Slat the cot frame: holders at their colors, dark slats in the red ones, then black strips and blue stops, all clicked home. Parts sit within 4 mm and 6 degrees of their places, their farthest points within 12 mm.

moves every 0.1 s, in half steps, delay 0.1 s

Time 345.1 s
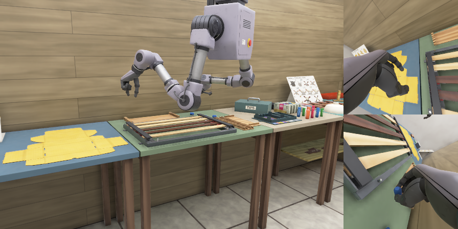C513 R535595730474594521425494434015t516533624i522564625m505561625r488543556l472540551e629538692 L446550596500600500585500447026t515482624i523425625m505457574r489460566l473462559e522551551

R500494492467506478500
R502496492467506476500
R503498490467506476500
R503500490469506476500
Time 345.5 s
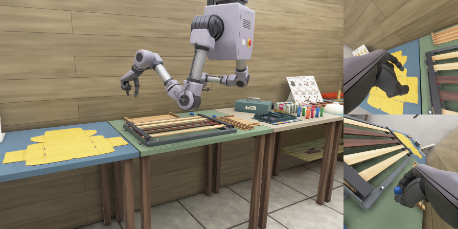C513 R537594727493600496420492440015t516533624i522564625m505561625r488543556l472540551e622538696 L446550596500600500585500447026t515482624i523425625m505457574r489460566l473462559e522551551

R501502490469504478500
R500502492467506478500t501518494
R502502492467506478500
R502504492469506476500
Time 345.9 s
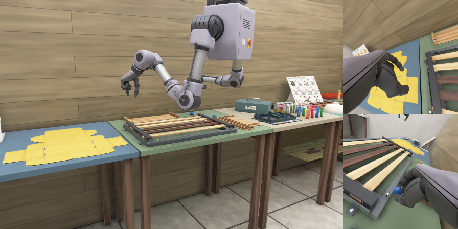C513 R537594724506597476417491444015t516533624i522564625m505561625r488543556l472540551e612539699 L446550596500600500585500447026t515482624i523425625m505457574r489460566l473462559e522551551

R502504492469506476500
R503506490469506476500
R505508490469506476500
R503508490471506478500
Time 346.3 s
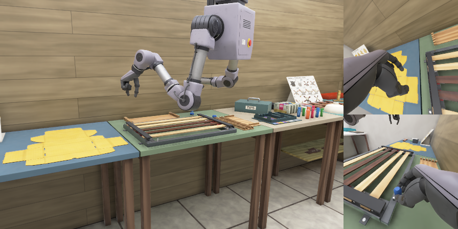C513 R539595721522585451413494451015t515532624i522564625m505561625r488543556l472540551e602539701 L446550596500600500585500447026t515482624i523425625m505457574r489460566l473462559e522551551

R502508494477504483500
R502506496485502489500
R500502498492500496500
hold
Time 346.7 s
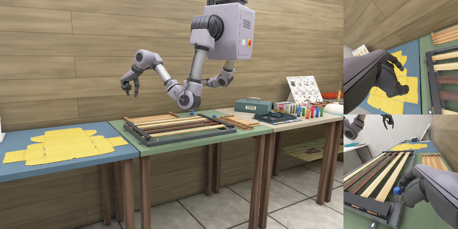C513 R540596719529573438411496454015t515532624i522564625m505561625r488543556l472540551e594538702 L446550596500600500585500447026t515482624i523425625m505457574r489460566l473462559e522551551

hold
hold
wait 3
R502508500
R502514500502500502500
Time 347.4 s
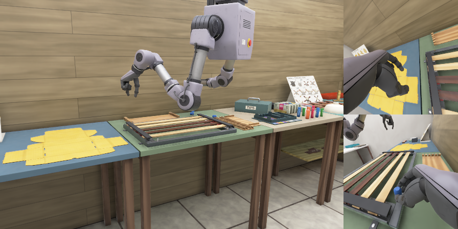C513 R539596719529573438411496454015t515532624i522564625m505561625r488543556l472540551e593538703 L446550596500600500585500447026t515482624i523425625m505457574r489460566l473462559e522551551

R500524500
R500530500504500502500
R500528500502500502500
R502522500
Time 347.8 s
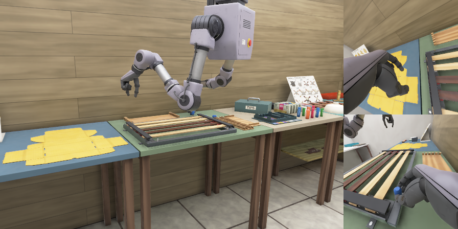C513 R540601719528574439411495454015t515532624i522564625m505561625r488543556l472540551e591538702 L446550596500600500585500447026t515482624i523425625m505457574r489460566l473462559e522551551

R500516500t503519494i499489496
R500510500
R500506500
Rt503520493i499488496
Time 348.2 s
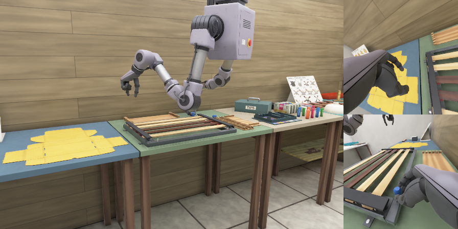C513 R540604719527574439412495454015t516532624i522564625m505560625r488543556l472540551e588538702 L446550596500600500585500447026t515482624i523425625m505457574r489460566l473462559e522551551

Rt502523491i499486495m500488494
Rt502526490i499485495m500487494
Rt502521492i499488496m500490495
Rt500507498i500496499m500497499
Rt500499500i500501500m500501500
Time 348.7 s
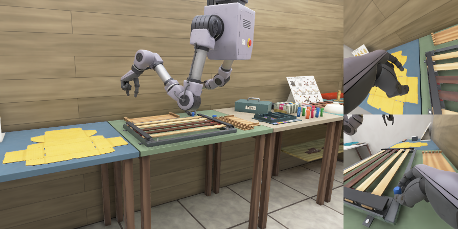C513 R540604719527575439412495454014t516533624i522564625m505560625r488543556l472540551e588537702 L446550596500600500585500447026t515482624i523425625m505457574r489460566l473462559e522551551

hold
Rt500499500i500501500m500501500
Rt500499500m500501500
R500496500t500497500i500503500m500504500
